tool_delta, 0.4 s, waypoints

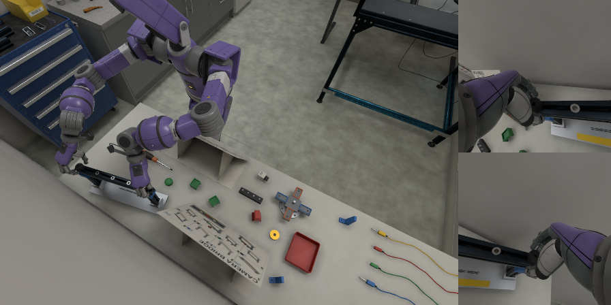R -628 858 447, 0 100 1, -58 0 -81, 40, tips 15 19 124, 24 73 125, 6 75 125, -10 41 62. L -335 857 355, 0 100 1, -23 -1 97, 40, tips 16 -19 124, 23 -75 125, 6 -74 125, -10 -42 60. Base. Camera 1063, 1 85 52, 100 -1 0

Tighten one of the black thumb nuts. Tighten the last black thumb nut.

R499501499500500411501t500499500i500501500m500500500r500500503 L501498501501500409501t500500500i500501501m500500501r500501504 B500500500
